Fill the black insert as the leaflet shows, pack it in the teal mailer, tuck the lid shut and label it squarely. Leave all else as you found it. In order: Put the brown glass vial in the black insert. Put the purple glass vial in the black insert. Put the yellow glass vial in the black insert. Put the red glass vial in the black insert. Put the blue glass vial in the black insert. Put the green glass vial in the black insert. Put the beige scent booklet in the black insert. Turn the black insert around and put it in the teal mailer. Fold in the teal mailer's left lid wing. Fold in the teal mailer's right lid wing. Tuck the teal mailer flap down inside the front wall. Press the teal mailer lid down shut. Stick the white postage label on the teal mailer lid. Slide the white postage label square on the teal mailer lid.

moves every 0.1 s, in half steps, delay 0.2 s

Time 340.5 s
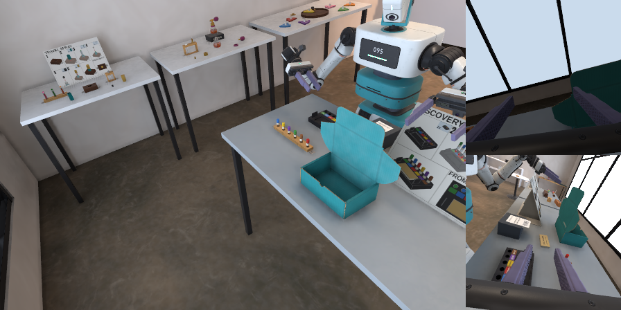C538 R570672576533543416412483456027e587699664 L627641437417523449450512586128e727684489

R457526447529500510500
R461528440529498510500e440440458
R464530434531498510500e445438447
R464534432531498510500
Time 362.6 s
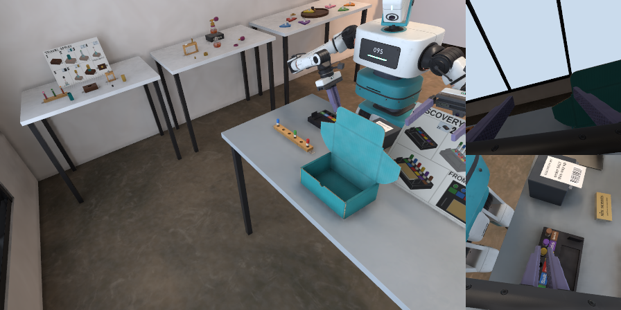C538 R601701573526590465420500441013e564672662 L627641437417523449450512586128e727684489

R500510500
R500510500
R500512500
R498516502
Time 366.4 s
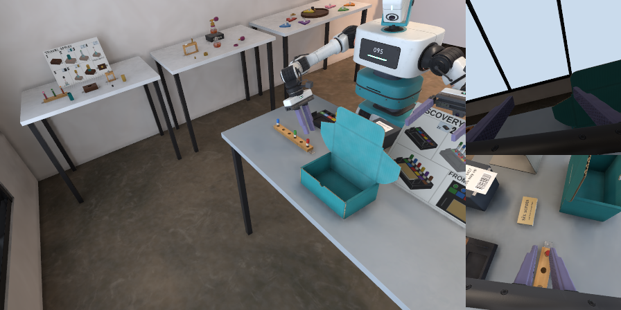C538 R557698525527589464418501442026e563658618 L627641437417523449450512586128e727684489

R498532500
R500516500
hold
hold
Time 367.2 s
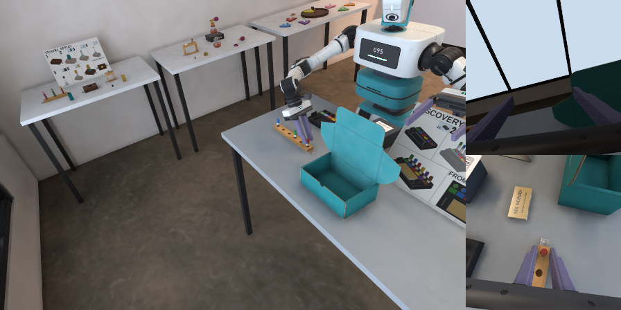C538 R556707525526590464418500443026e564662618 L627641437417523449450512586128e727684489

hold
hold
hold
R500490500
R500476500
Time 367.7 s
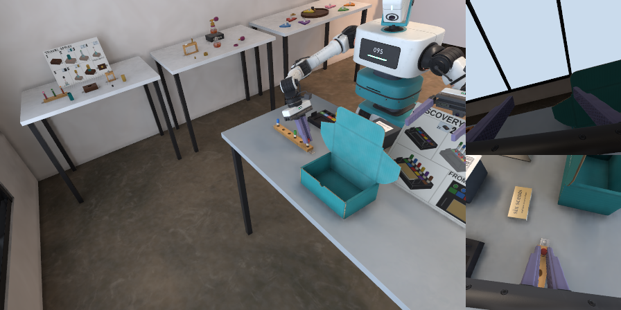C538 R556707525526590464418500443013e564662618 L627641437417523449450512586128e727684489

R502456502e498488498
R504438504
R515434521
R534440544
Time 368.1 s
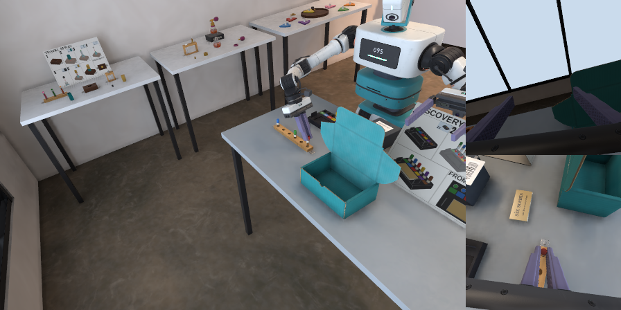C538 R556702525526589463418500443013e563660618 L627641437417523449450512586128e727684489

R548454565
R558468577500498498500
R563478582500496498500
R567486584
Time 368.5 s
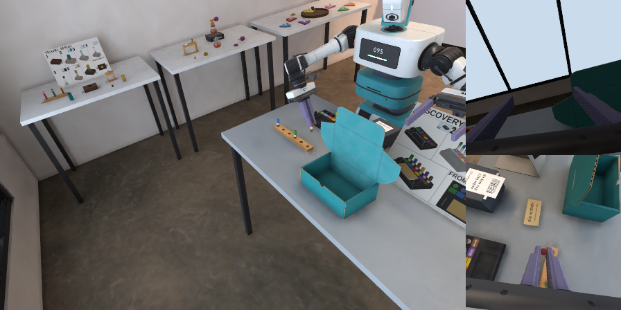C538 R563689533524590463418499443013e560658626 L627641437417523449450512586128e727684489

R565492586
R565500586
R567508586502496496500
R565514584e512522567
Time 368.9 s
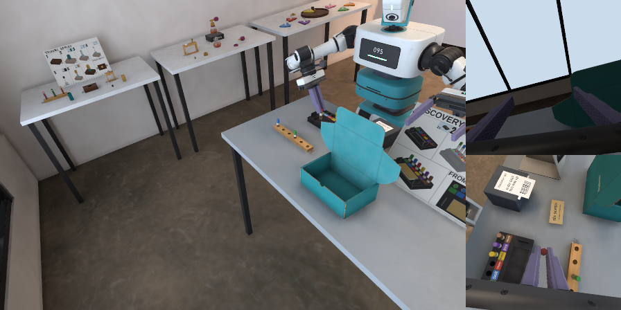C538 R579685554525589463418498442013e559663647 L627641437417523449450512586128e727684489

R564522580502496498500
R560528578
R547538559
R526550532
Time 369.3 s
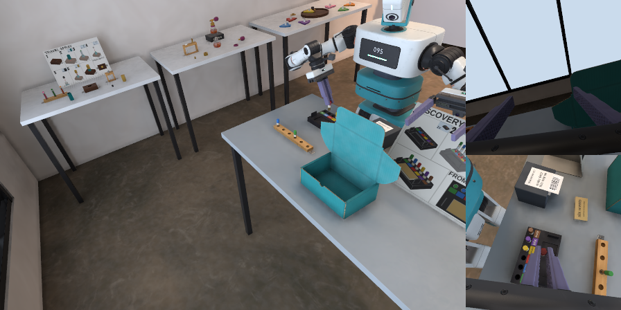C538 R591688570526589463419499441013e561666658 L627641437417523449450512586128e727684489

R511550513
R502538504
R500522502
R500508500
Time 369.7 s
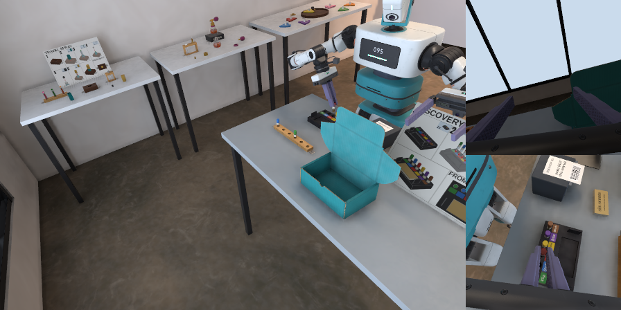C538 R598699579527589464420500440013e566671670 L627641437417523449450512586128e727684489

hold
hold
hold
R498504500
R496508502
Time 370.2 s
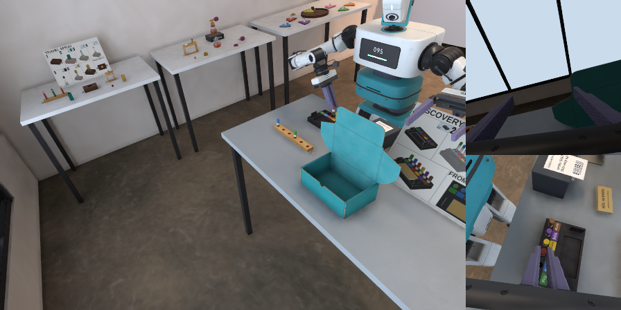C538 R598700579527590464420500440013e566671670 L627641437417523449450512586128e727684489

R496510502
R498510502
R500512500
R502512500
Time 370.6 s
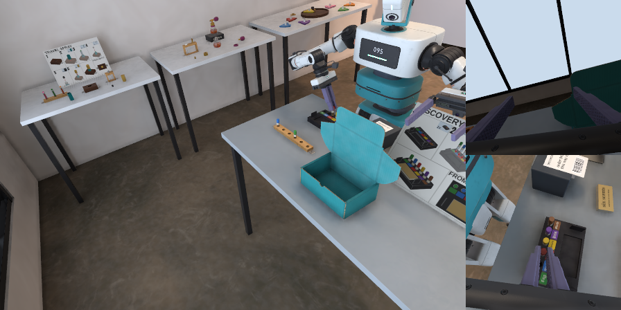C538 R597702579527589464420500440013e567672671 L627641437417523449450512586128e727684489

R500500500
hold
hold
hold
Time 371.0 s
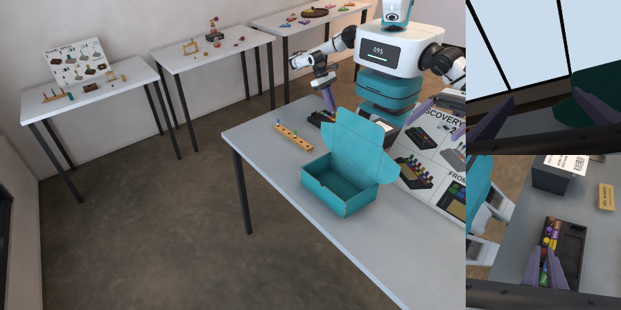C538 R597703579527590464420500440013e567672671 L627641437417523449450512586128e727684489

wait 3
R502502500
R500504500
R500506500
R500508500
R500508500
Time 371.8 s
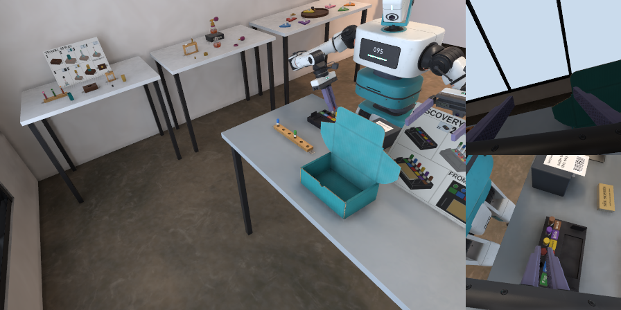C538 R597703579527590464420500440013e567672671 L627641437417523449450512586128e727684489

R500506500
R500506500
R500506500
R500506500
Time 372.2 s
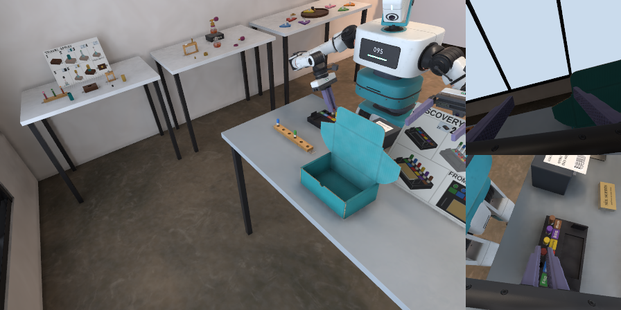C538 R597705579527590464420500440013e568673672 L627641437417523449450512586128e727684489

R500506500
R500506500
R500506500
R500508500
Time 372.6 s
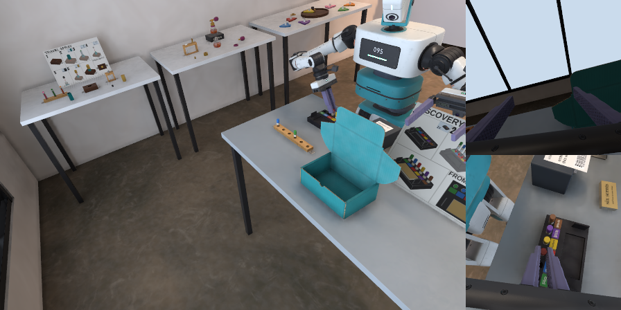C538 R597706579527590464420500440013e568673672 L627641437417523449450512586128e727684489

R500508500
R500506500
R500506500
hold
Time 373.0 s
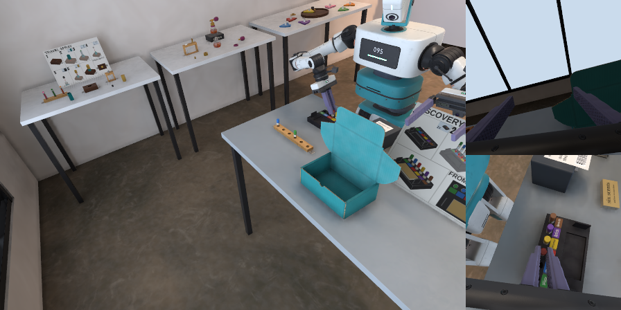C538 R597707579527589464420500440013e569674673 L627641437417523449450512586128e727684489

hold
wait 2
R498506500
R500506502
hold
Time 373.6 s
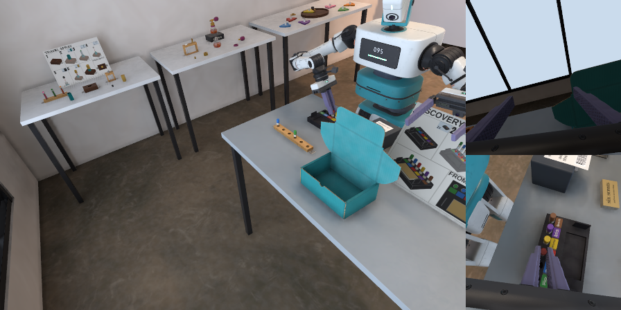C538 R597707579527589464420500440013e569674673 L627641437417523449450512586128e727684489

R502506502
R504506500
hold
R502506498
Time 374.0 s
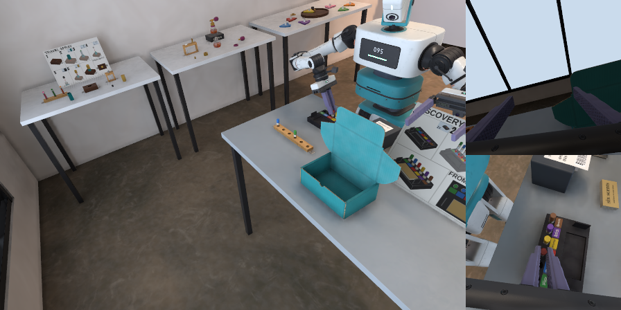C538 R597707579527589464420500440013e569674673 L627641437417523449450512586128e727684489

hold
R500506498
R500506496
R498506498
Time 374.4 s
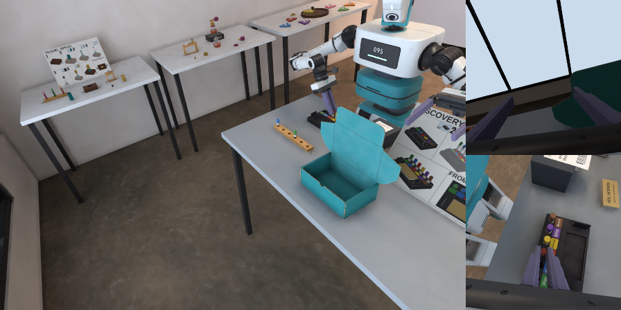C538 R597707579527590464420500440013e569674673 L627641437417523449450512586128e727684489

R498506500
hold
R496506502
R496506504
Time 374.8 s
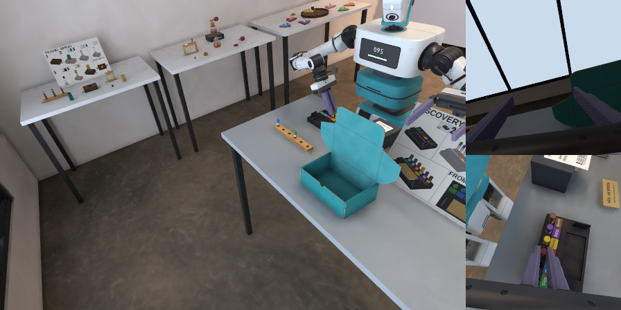C538 R597707579527589464420500440013e569674673 L627641437417523449450512586128e727684489

R498506506
hold
R502506506
hold
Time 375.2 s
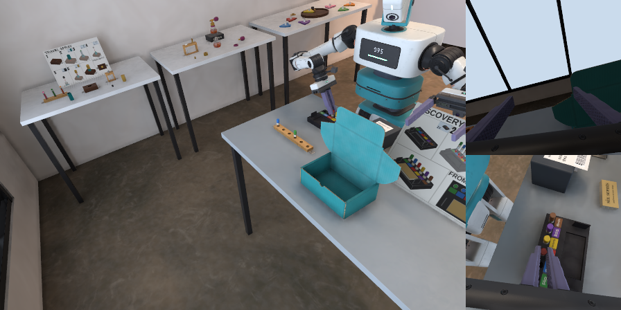C538 R597707579527589463420500440013e569674674 L627641437417523449450512586128e727684489

R504508504
R506508504
R508506502
R508506500
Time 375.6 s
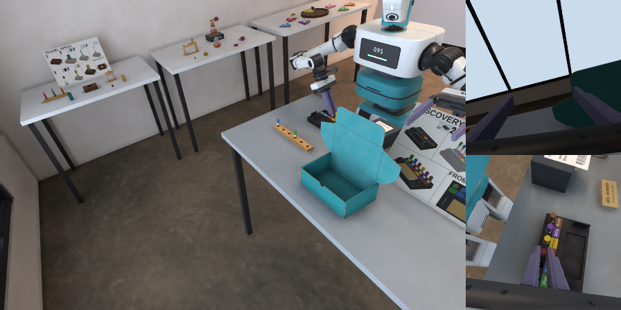C538 R597707579526589463420499441013e569674674 L627641437417523449450512586128e727684489

R508508498
R506506496
R506506494
R504506494
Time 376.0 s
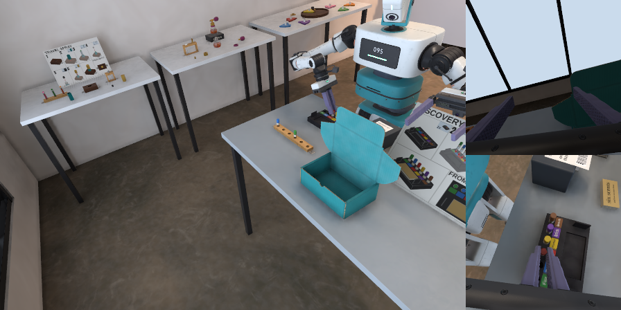C538 R598707579526590464420499441013e569674673 L627641437417523449450512586128e727684489

R500506496
R496506496
R494506496
R494506496
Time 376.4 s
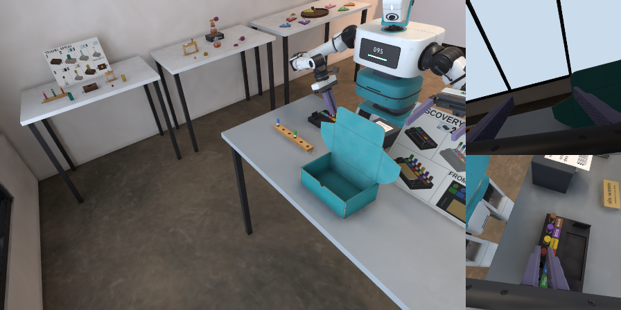C538 R598707579527590465420500440013e568674672 L627641437417523449450512586128e727684489

R492506498
R492506500
R494506504
R494506504
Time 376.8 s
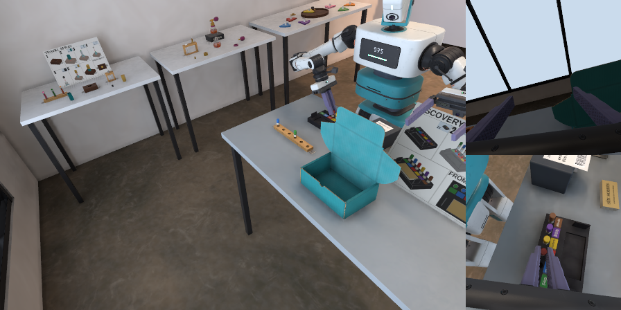C538 R597707578528589464420501440013e569674672 L627641437417523449450512586128e727684489

R494506506
R494506508
R496508508
R500506506
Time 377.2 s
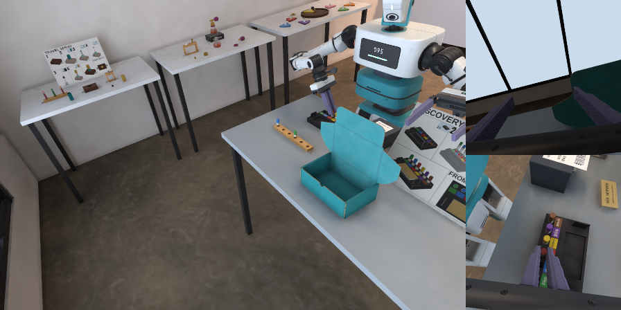C538 R596707579527589463420500440013e569674673 L627641437417523449450512586128e727684489

R502506506
R502508508
hold
R504508508
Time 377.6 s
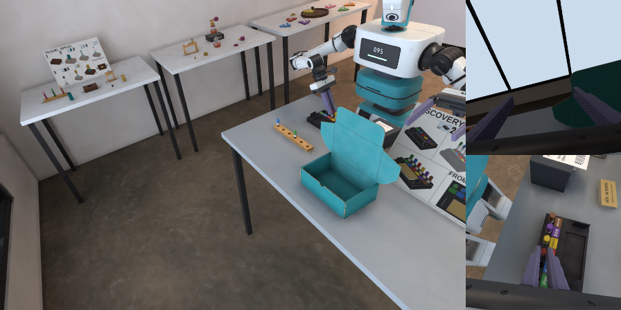C538 R596707579527589463420499440013e569673674 L627641437417523449450512586128e727684489

R506508508
R508508508
hold
R508506502
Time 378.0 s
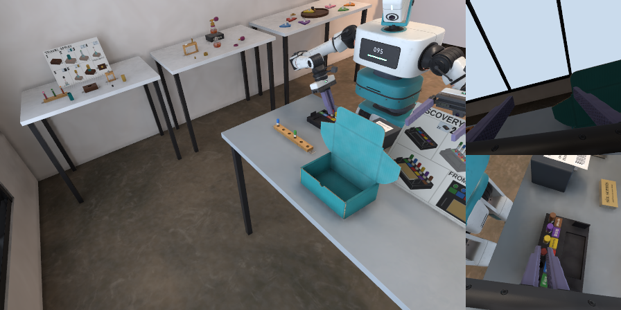C538 R597707580526589463420499441013e569673675 L627641437417523449450512586128e727684489

R508508502
R508508502
R508506500
R508506498
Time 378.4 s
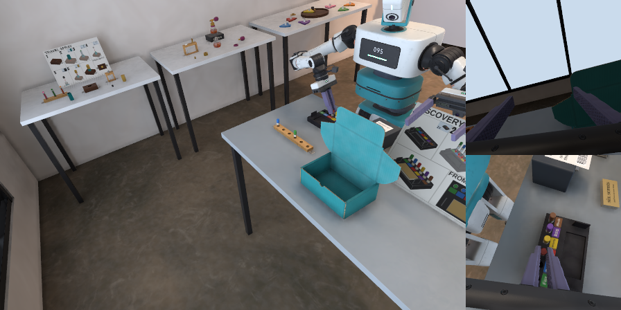C538 R597708580526589463420499441013e569673674 L627641437417523449450512586128e727684489

R508506496
R506506496
R506506496
R504506494
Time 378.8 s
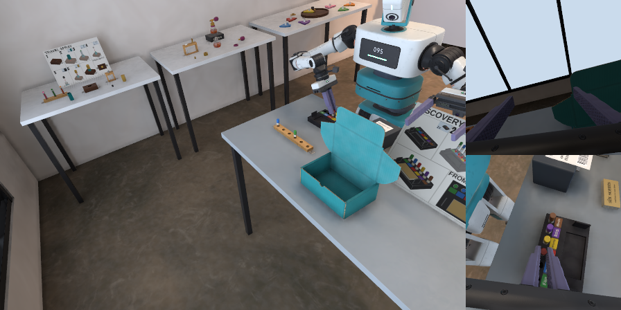C538 R598708580526590464420500440013e569674673 L627641437417523449450512586128e727684489

R504506494
R502506494
R500506494
R498506496
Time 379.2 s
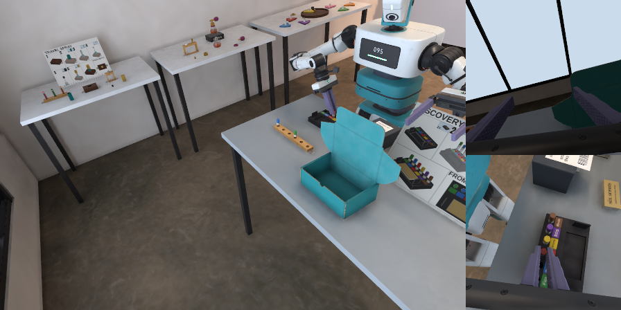C538 R599707579526590464420500440013e569674672 L627641437417523449450512586128e727684489

R496506496
R496506496
R496506496
R494506496
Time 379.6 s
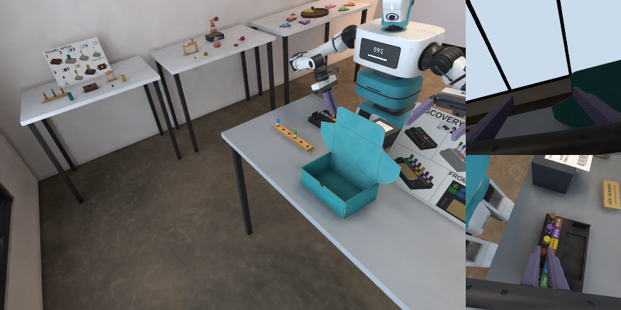C538 R598707579527589464420501440013e568674672 L627641437417523449450512586128e727684489

R494506498
R494506500
R494506500
hold
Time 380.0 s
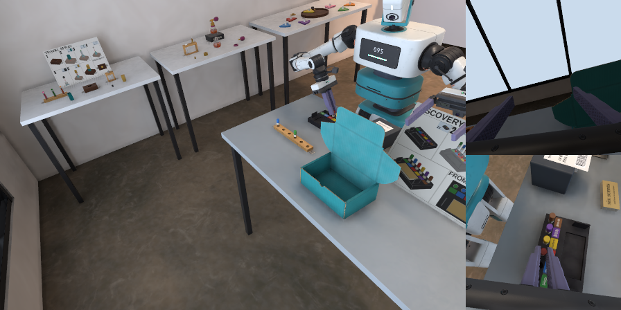C538 R598707578528589464420501440013e568674672 L627641437417523449450512586128e727684489

R492506500
R490506501
hold
R494506504
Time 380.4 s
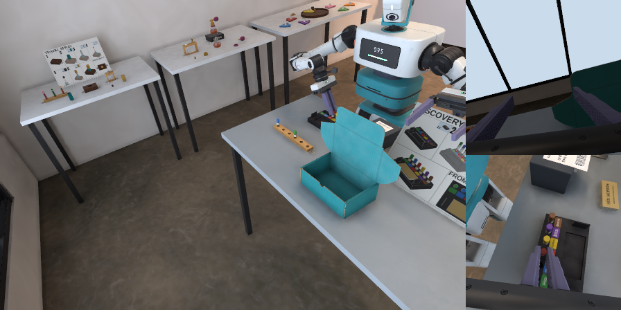C538 R597707578528589464420500440013e569674672 L627641437417523449450512586128e727684489

hold
R496508504
R496508506
hold
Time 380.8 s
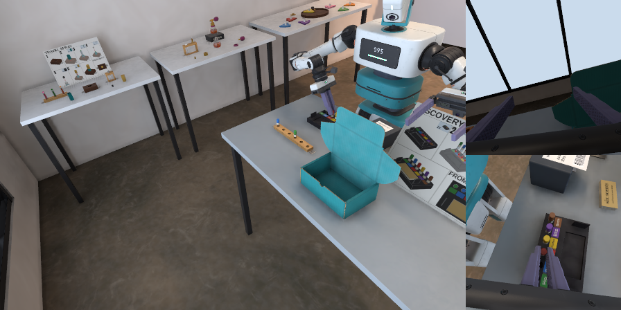C538 R597707578527589464420500440013e569674673 L627641437417523449450512586128e727684489

R496506508
hold
R498508508
R500508506
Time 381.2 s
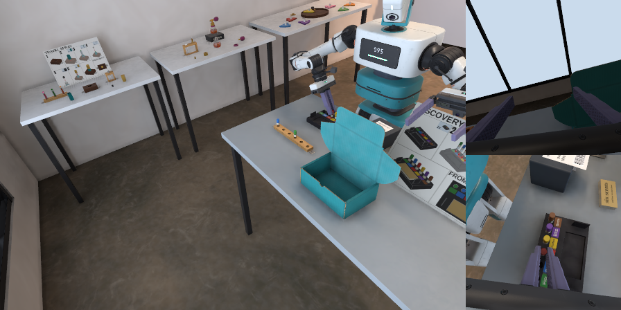C538 R596707579527589463420500440013e569673674 L627641437417523449450512586128e727684489

R502506506
R502506506
R504508508
hold
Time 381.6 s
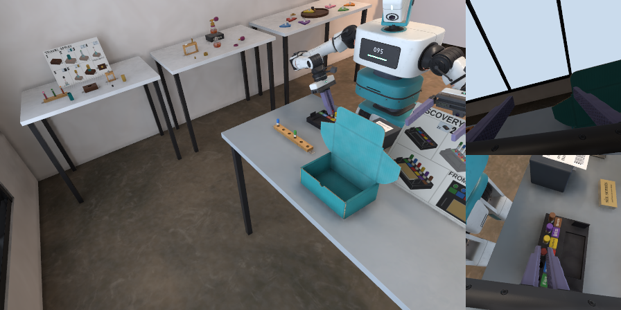C538 R596707579527589463420499440013e569673674 L627641437417523449450512586128e727684489

R506508508
R506506506
R506508506
R506508504
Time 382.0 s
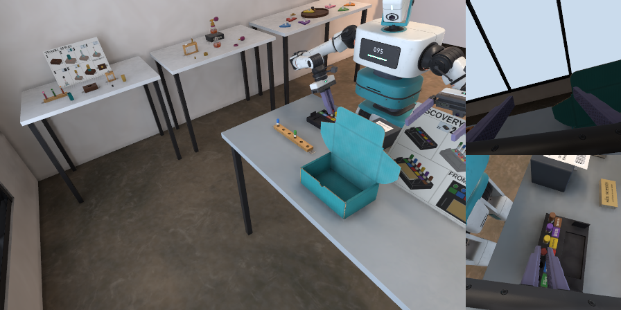C538 R597707580526589463420499441013e569673675 L627641437417523449450512586128e727684489

R508508502
R508506502
R510506505
R510508503
